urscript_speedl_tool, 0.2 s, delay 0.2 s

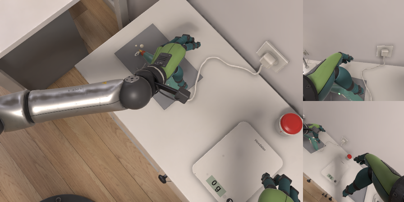R 183 605 -41, 0 100 0, 62 0 78, 96, tips 15 -12 123, 21 106 124, 4 106 125, -13 107 122, -28 104 102. L 108 812 298, 52 85 9, -24 25 -94, 96, tips 14 9 123, 21 -106 124, 4 -106 125, -13 -107 122, -28 -104 102. Camera 1762, 1 97 24, 100 -1 0

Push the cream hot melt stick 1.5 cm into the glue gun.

speedl(in_tool([0.000, 0.000, 0.000, 0.00, 0.00, 0.00]), a=5) # right
rq_move(0) # right
set_thumb([0.000, 0.000, 0.000]) # right
set_index([0.000, 0.000, 0.000]) # right
set_middle([0.000, 0.000, 0.000]) # right
set_ring([0.000, 0.000, 0.000]) # right
set_little([0.000, 0.000, 0.000]) # right
speedl(in_tool([-0.004, -0.003, -0.001, 0.00, 0.00, 0.00]), a=5) # left
rq_move(0) # left
set_thumb([0.003, 0.005, -0.002]) # left
set_index([0.000, 0.000, 0.000]) # left
set_middle([0.000, 0.000, 0.000]) # left
set_ring([0.000, 0.000, 0.000]) # left
set_little([0.000, 0.000, 0.000]) # left
